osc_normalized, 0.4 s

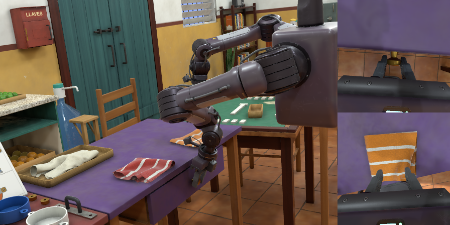R 598 -198 911, 11 5 -99, -19 -98 -7, 49. L 490 14 711, 39 0 -92, 1 -100 0, 30. Base. Camera -303 1178 1341, 59 -77 -24, -80 -58 -11

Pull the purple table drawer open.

[-0.001, -0.001, 0.003, 0.000, 0.000, 0.000, 0.11, -0.186, -0.005, 0.002, 0.000, 0.000, 0.000, 1.00, 0.000, 0.000, 0.000]
